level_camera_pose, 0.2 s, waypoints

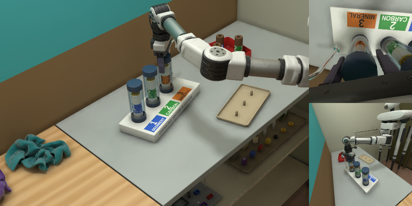R -38 938 1537, -1 100 1, -24 1 -97, 70. Base. Camera 1949, -5 59 81, 100 8 0
R490734634499600501476501403070 B500500500

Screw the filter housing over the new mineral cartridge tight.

R491735634499600501476501403030 B501500500
